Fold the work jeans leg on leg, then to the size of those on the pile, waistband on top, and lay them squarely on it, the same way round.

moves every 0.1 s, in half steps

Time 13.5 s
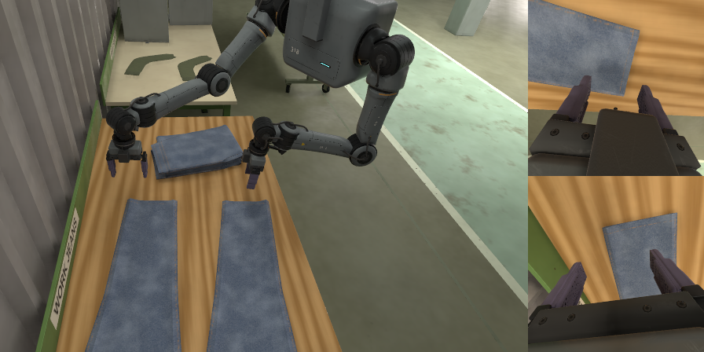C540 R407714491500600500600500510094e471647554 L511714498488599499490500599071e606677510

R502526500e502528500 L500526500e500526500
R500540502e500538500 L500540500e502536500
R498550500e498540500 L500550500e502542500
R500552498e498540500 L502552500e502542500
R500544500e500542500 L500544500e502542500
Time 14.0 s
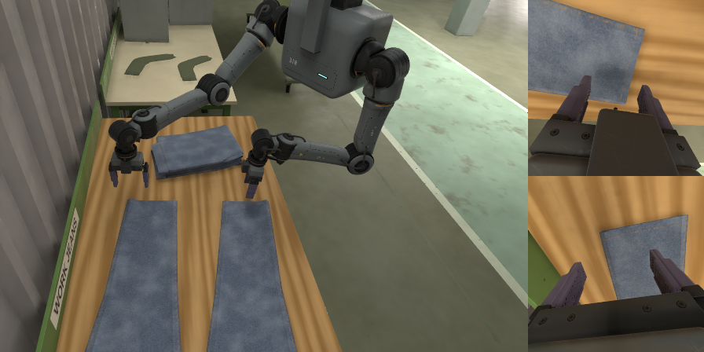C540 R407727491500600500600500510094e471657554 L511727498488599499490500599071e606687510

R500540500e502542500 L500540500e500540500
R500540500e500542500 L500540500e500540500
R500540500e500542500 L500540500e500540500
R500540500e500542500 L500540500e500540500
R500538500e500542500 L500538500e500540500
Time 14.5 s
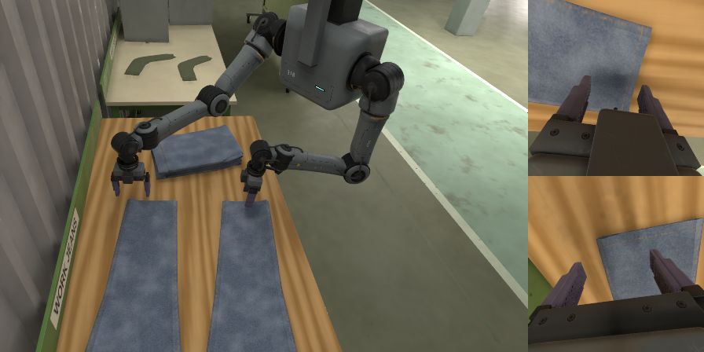C540 R407738491500600500600500510094e471668554 L511738498488599499490500599071e606698510

R500528500e502544502 L500528500e498540500
R500514500e502528502 L500514500e498526498
Le500508498
hold
hold
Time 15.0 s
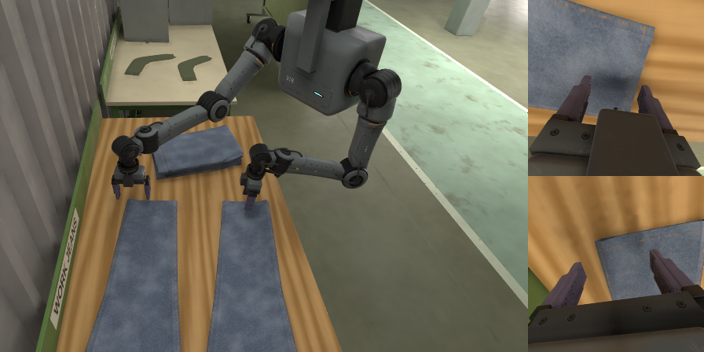C540 R407740491500600500600500510094e471674554 L511740498488599499490500599071e606704510

hold
R500504500500500500497 L500504502
R500508502500498500492 L499508506
R502512502500498498500 L499510508500500498500
R503514505500500498486 L499512508
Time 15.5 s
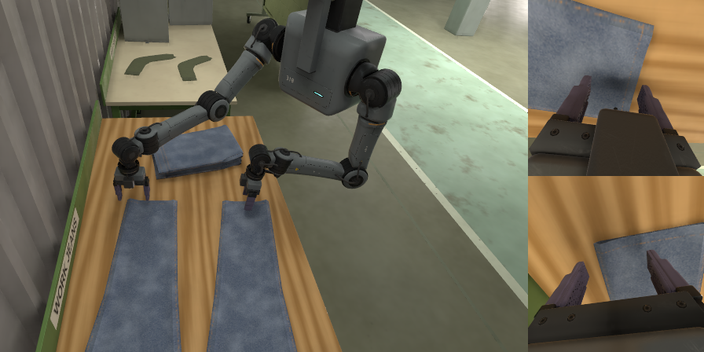C540 R407743492501600500599499511080e471674554 L511742499489599499490500599071e605704510

R502516502 L499514506500500498500
R502518502500500498494 L501516506
R502518502 L499518506500500498500
R500516502498500498497 L499518506
R502518502 L499518504500500498500
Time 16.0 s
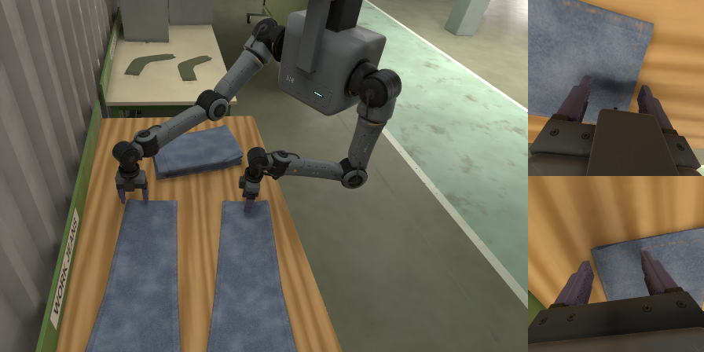C540 R407747492503600500599497511071e470673553 L510747501490600499490500599071e605704509

R502518500500500498500 L500518502
R500516500 L500516500
R498512500 L500514500
R500512500 L500512500
R500510500 L500510500
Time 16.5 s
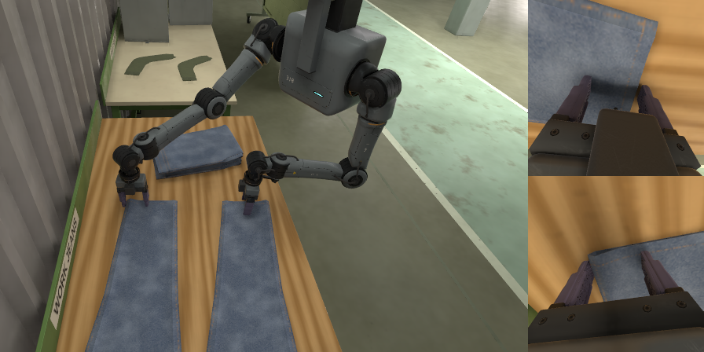C540 R408751493504600500599496511071e469670552 L510751501491600499490500599071e605704510

R500506500
hold
hold
R500502500 L500504500
R500506500 L500506500
R500506500 L500506500
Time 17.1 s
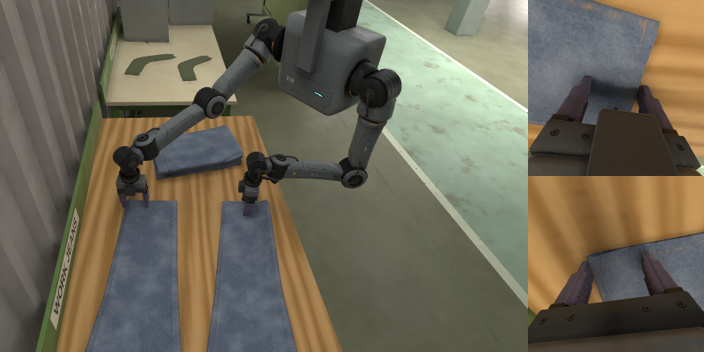C540 R407752493503600500599497511071e468669552 L510752501491600499490500599071e605704510

R500504500
hold
L500506500
hold
hold
R502504500500500500492 L500506498502500500491
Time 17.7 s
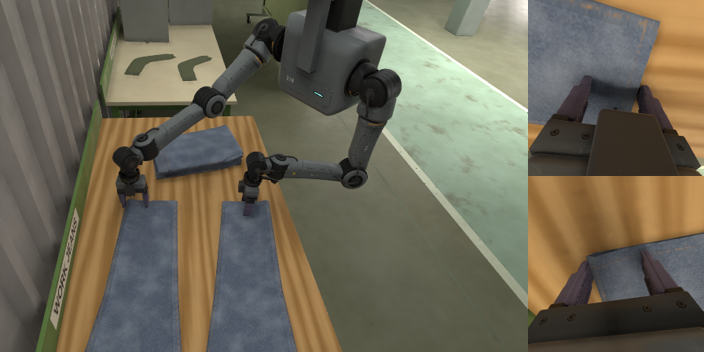C540 R407752492504600500599496511071e468669551 L510752501491600498490501599071e605704509

R504504501500500500484 L501506496502500500483
R506504501 L503506494
R508504501500500502476 L503506494500500500476
R510504501 L503506494
R508504501500500500490 L503506494502500500490
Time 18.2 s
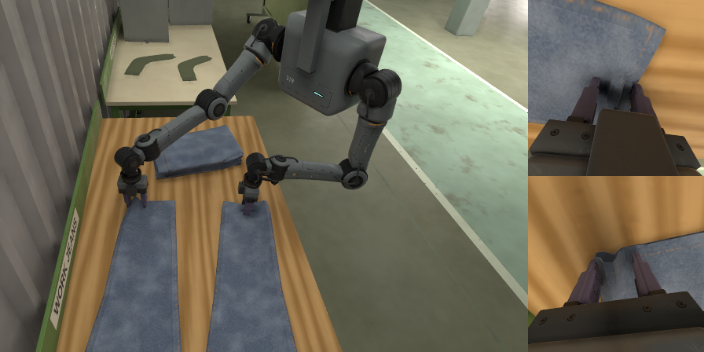C540 R409752492503600500599497511042e470671553 L510752498491600498489501599047e605704509

R506504503 L502506500504500501490
R506504503500500500490 L502506498502500500490
R508506503 L503506496502500500490
R508506503500500502492 L503506494502500500490
R508506503 L503506496500500500490
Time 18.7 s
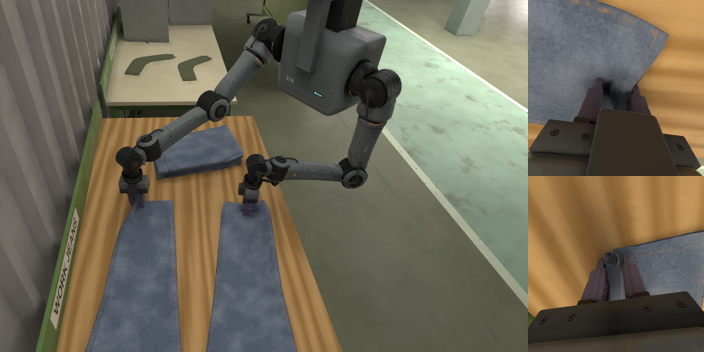C540 R410752492503600500599497511023e471673553 L511752497491600499490501599041e605704510

R507506505500500500492 L502506498500500500490
R510506503 L503506494502500500490
R508506503500500500493 L503506494502500500490
R510506503 L503506496502500500490
R510506503502500500495 L502506498502500500490
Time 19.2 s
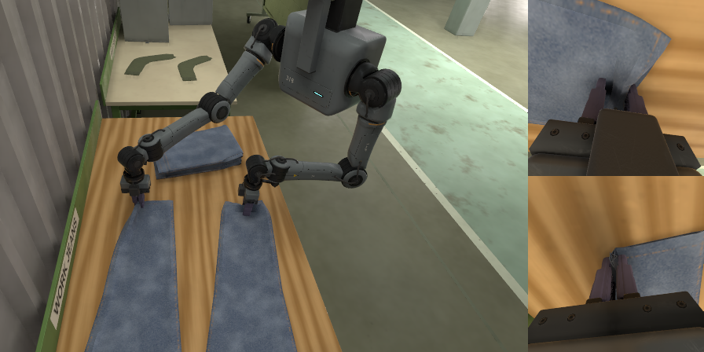C540 R411752493503600499599497511010e472675554 L511752496491600499490500599031e605704510

R510506503502500500495 L503506496500500500490
R510508503 L503506494500500500490
L504506501502500500490
R505508505500500498500 L504506503502500500491
L504506503500500500494
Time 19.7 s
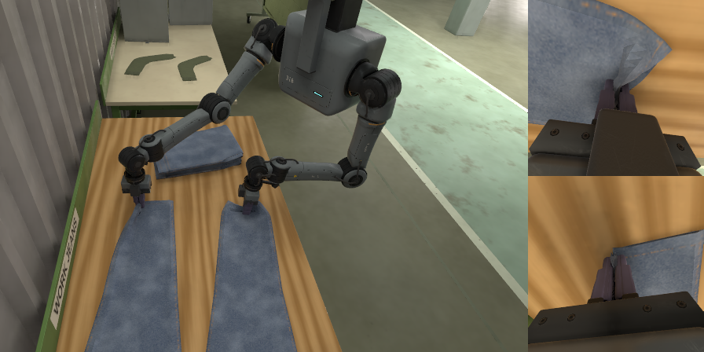C540 R412752492503600500599497510007e473676554 L511752495491600499490500600006e605704510

L504506503500500500495
hold
hold
hold
L504506503500498498490
hold
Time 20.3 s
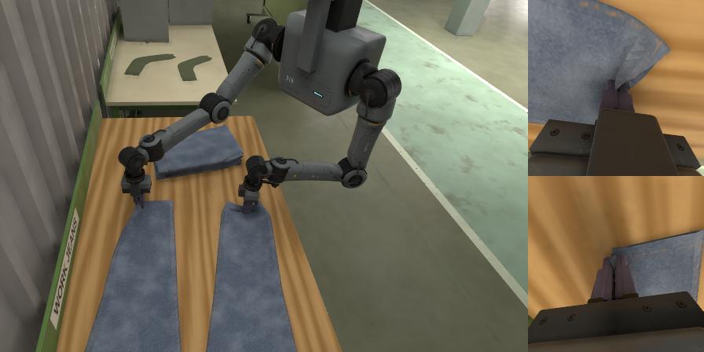C540 R412752492503600500599497510007e473676554 L511752495491600499489500599004e605704510

L504506501500500500500
hold
hold
R505506505 L504504503
R505498505 L504498503500500502500
R505488505500500502500 L502488502499500504500
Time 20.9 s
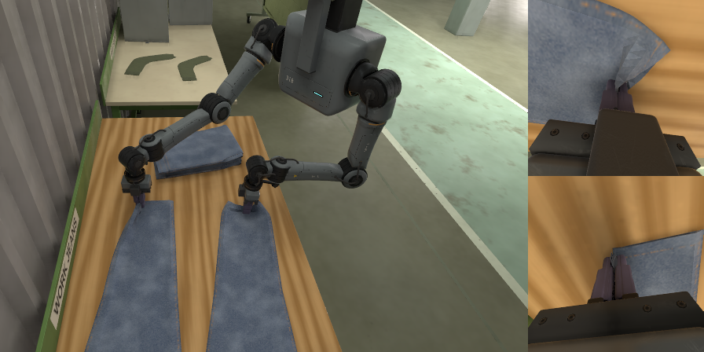C540 R412751493503600500599497510007e473676555 L511751495490600498490501599004e605704510

R503476505499500504500 L499480504501500504500
R499468506501500504500 L499474506501500506500
R497464506501500504500 L497470506499500508500
R499462508 L497466508499500510500
R499460510 L497466510501500510500
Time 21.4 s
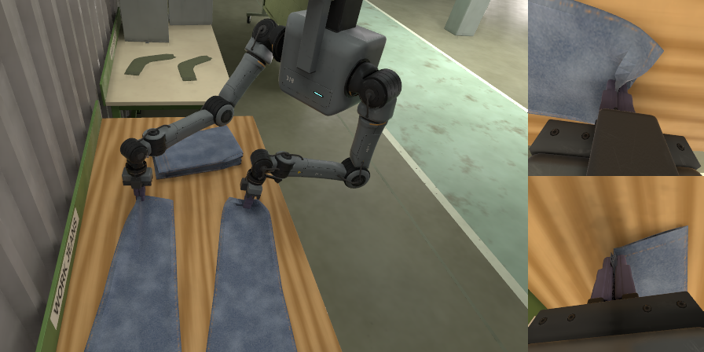C540 R412743494500600500599500510007e476681558 L511744496484599498490501599004e608704510

R496458514 L494466511501500510500
R496458514 L494464513498500512500
R498458514 L496464516498500512500
R500460516 L496466516501500510500
R497462518 L495468518501500510500
